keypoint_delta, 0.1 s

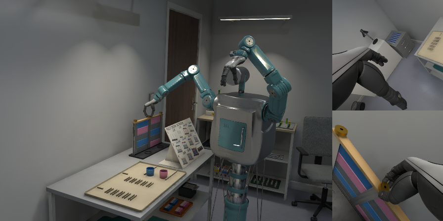R -115 469 2253, 1 100 0, -97 1 25, 19, tips 14 30 124, 21 65 126, 3 62 125. L 324 126 1480, 0 100 0, 71 0 70, 96, tips 15 12 123, 21 -106 124, 4 -106 125. Base. Camera 750, 1 18 98, 100 -4 0

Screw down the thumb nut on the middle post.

R499500500482500493519500504t502514496i499489497m500494498 L501499501 B500500500
